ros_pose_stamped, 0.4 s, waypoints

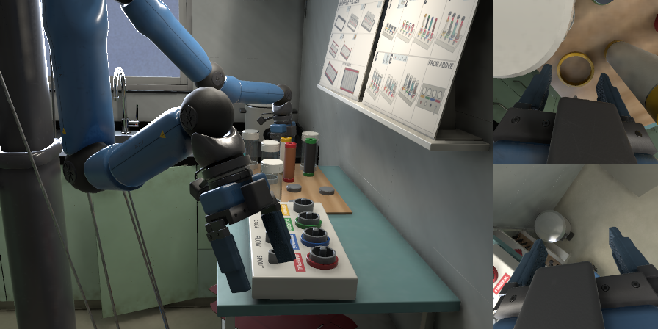R 376 -485 178, 34 -32 -88, -68 -73 0, 94. L 565 531 52, 8 -7 -99, -68 -73 -1, 68. Base. Camera 310 -1028 486, 7 96 -28, 100 -7 2
right_pose: {position: {x: 0.3764, y: -0.4852, z: 0.1777}, orientation: {x: 0.903, y: -0.354, z: 0.225, w: 0.090}}
right_gripper: {position: 0.0940}
left_pose: {position: {x: 0.5648, y: 0.5311, z: 0.0521}, orientation: {x: 0.929, y: -0.367, z: 0.052, w: 0.016}}
left_gripper: {position: 0.0682}
base: {forward: 0.0000, left: 0.0000, turn_left: 0.000}

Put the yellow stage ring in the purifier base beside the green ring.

right_pose: {position: {x: 0.3761, y: -0.4855, z: 0.1776}, orientation: {x: 0.903, y: -0.354, z: 0.225, w: 0.090}}
left_pose: {position: {x: 0.5650, y: 0.5310, z: 0.0234}, orientation: {x: 0.929, y: -0.367, z: 0.047, w: 0.018}}
left_gripper: {position: 0.0678}
base: {forward: 0.0000, left: 0.0002, turn_left: 0.000}
